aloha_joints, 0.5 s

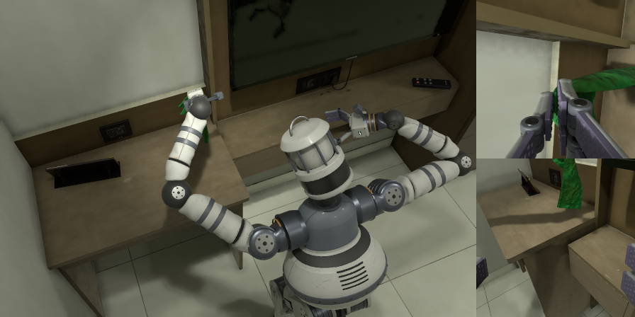R joints 154 93 81 138 127 44 -7, 344 -153 221, 46 81 -36, 84 -53 -13, 120. L joints 149 47 84 87 85 64 -46, 611 228 280, 79 -16 -59, -60 -7 -80, 4. Torso joints 364. Camera -494 500 1462, 55 -21 -81, -37 -93 -1
[2.607, 0.825, 1.462, 1.524, 1.486, 1.112, -0.806, 0.03, 2.690, 1.622, 1.421, 2.416, 2.224, 0.761, -0.114, 1.00, 0.364]

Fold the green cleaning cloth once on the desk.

[2.533, 0.799, 1.491, 1.273, 1.613, 1.047, -1.301, 0.00, 2.690, 1.622, 1.421, 2.417, 2.225, 0.761, -0.114, 1.00, 0.364]
